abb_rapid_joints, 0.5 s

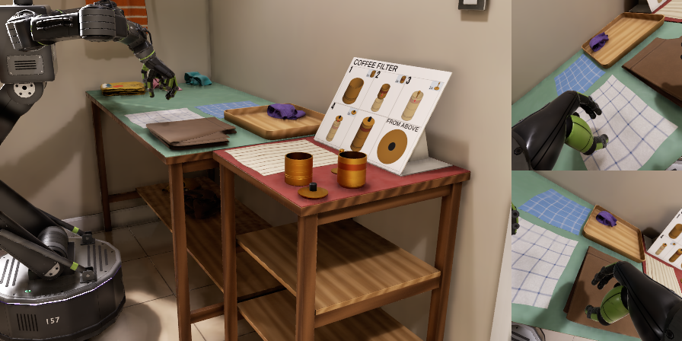R joints 101 53 -107 124 64 -65 81, 438 -153 915, -14 14 -98, 99 0 -14, 39, tips 15 20 125, 24 74 126, 6 74 125, -10 41 66, -21 39 59. L joints 100 38 -106 120 61 -69 94, 444 77 912, -13 -14 -98, -99 -1 13, 38, tips 15 -20 124, 23 -74 125, 6 -74 125, -10 -40 66, -22 -39 60. Torso joints 381. Base. Camera 213 -2006 1243, 28 91 -31, 95 -30 -1
T_ROB_R: MoveAbsJ [100.7,53.0,-106.5,124.1,63.7,-65.1,81.5], vmax, fine, tool0;
T_ROB_R: g_MoveTo 39.1;
T_ROB_R: Set_thumb [14.6,19.6,124.5];
T_ROB_R: Set_index [24.0,73.9,125.7];
T_ROB_R: Set_middle [6.2,73.6,125.2];
T_ROB_R: Set_ring [-9.8,40.6,65.8];
T_ROB_R: Set_little [-21.5,39.2,59.4];
T_ROB_L: MoveAbsJ [100.0,37.5,-106.0,120.2,61.4,-68.7,93.9], vmax, fine, tool0;
T_ROB_L: g_MoveTo 38.4;
T_ROB_L: Set_thumb [15.0,-20.2,124.5];
T_ROB_L: Set_index [23.3,-73.5,125.4];
T_ROB_L: Set_middle [6.3,-73.7,125.4];
T_ROB_L: Set_ring [-10.0,-40.1,66.2];
T_ROB_L: Set_little [-21.6,-39.1,59.9];
Set_torso [380.9];
Set_base [0.0,0.0,0.0];

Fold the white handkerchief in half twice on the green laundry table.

T_ROB_R: MoveAbsJ [100.5,52.9,-106.6,123.4,63.9,-64.7,80.9], vmax, fine, tool0;
T_ROB_R: g_MoveTo 39.6;
T_ROB_R: Set_thumb [14.6,19.7,124.5];
T_ROB_R: Set_index [24.1,73.8,125.7];
T_ROB_R: Set_middle [6.2,74.1,125.2];
T_ROB_R: Set_ring [-9.8,40.7,65.9];
T_ROB_R: Set_little [-21.3,39.2,59.4];
T_ROB_L: MoveAbsJ [99.8,37.1,-106.0,119.3,61.5,-68.6,93.6], vmax, fine, tool0;
T_ROB_L: g_MoveTo 38.6;
T_ROB_L: Set_thumb [15.1,-20.1,124.7];
T_ROB_L: Set_index [23.8,-73.6,126.1];
T_ROB_L: Set_middle [6.3,-73.9,125.5];
T_ROB_L: Set_ring [-10.0,-40.5,65.4];
T_ROB_L: Set_little [-21.0,-39.4,59.6];
Set_base [-85.9,22.8,9.9];
